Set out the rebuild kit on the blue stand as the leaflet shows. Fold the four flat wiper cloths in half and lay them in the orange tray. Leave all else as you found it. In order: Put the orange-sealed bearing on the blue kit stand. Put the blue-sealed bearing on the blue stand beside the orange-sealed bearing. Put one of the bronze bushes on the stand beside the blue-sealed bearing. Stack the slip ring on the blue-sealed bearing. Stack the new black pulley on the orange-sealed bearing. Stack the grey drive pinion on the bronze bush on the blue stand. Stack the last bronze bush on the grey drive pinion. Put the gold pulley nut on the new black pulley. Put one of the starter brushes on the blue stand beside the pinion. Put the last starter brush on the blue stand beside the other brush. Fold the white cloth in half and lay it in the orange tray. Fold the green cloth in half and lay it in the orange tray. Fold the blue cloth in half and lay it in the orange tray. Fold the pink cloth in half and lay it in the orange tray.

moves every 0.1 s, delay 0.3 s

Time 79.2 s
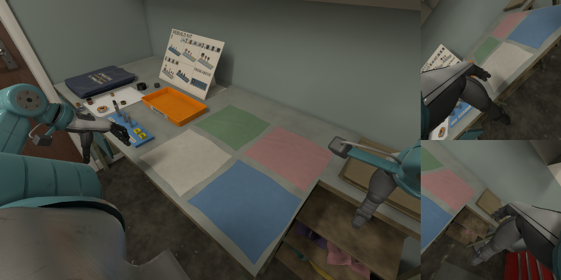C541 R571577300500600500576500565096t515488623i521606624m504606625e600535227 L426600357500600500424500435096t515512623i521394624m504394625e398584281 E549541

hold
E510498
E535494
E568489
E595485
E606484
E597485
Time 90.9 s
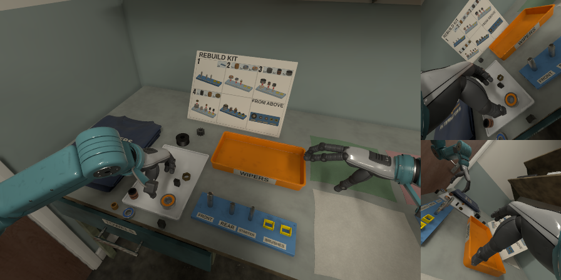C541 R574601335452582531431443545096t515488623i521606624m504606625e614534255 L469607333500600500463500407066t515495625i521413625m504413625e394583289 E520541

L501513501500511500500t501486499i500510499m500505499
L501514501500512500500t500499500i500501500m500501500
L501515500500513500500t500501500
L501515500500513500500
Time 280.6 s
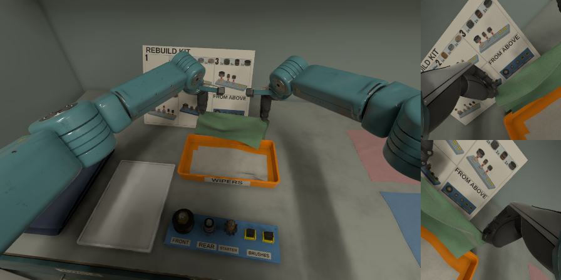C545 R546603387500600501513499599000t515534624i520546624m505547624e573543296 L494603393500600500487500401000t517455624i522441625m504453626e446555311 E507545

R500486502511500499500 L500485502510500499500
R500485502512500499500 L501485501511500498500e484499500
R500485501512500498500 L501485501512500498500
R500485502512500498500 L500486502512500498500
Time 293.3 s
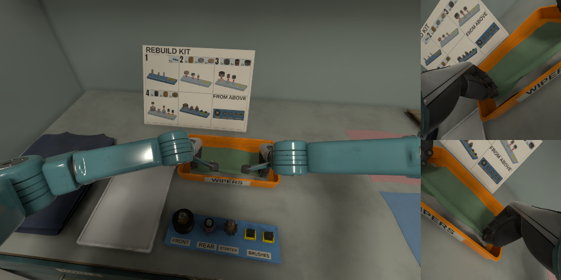C545 R541625345501600503512497599000t515534624i521547624m504549624e597548287 L489626351501600504488504401000t517455624i521441625m504452625e416575300 E507545

Rt500499500m500502500 Lt500503500m500496500
hold
hold
hold
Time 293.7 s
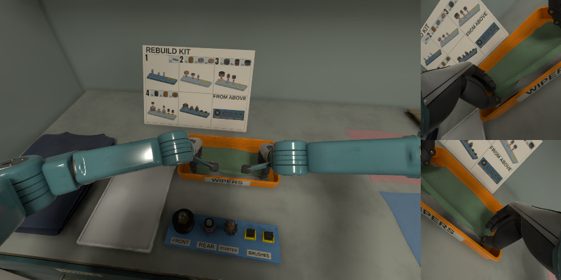C545 R541625345501600503512497599024t515527625i521566626m504566625e597548287 L489626351501600504488504401024t515473624i521434625m504434625e416575300 E507545

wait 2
R500497500 L500497500
R500492501499500500500 L500492500499500500500
R499484502498500501500 L500484501498500500500
R499478503498500501500 L500478503497500501500
R500474507 L501473507
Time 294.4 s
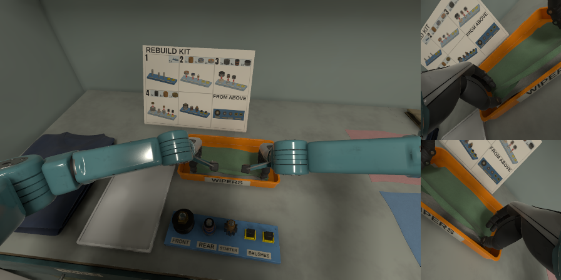C545 R541625345501600503512497599025t515527625i521566626m504567625e597547287 L489625351501600503488503401025t515474624i521434625m504433625e416575300 E507545

R501472510499500500500 L502472510
R502476511 L501476511
R501481509 L501481509e502487506
R500487507 L501487507
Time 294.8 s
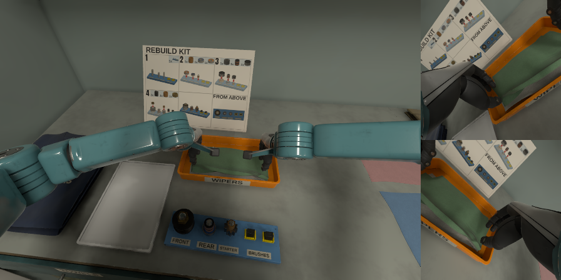C545 R541615347500600501512499599025t515527625i521566626m504567625e598542287 L489615353500600500488500401025t515474624i521434625m504433625e417571302 E507545

R500492504 L501492504
hold
hold
L500500500
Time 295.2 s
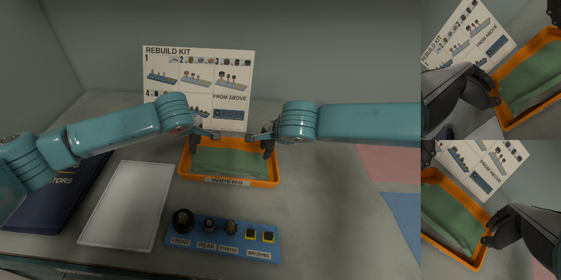C545 R541608350500600500512500599025t515527625i521566626m504567625e597538287 L489608357500600500488500401025t515474624i521434625m504433625e418566305 E507545

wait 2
L500502500
L501504499
L502508497
L502512496
L503517495499501500500
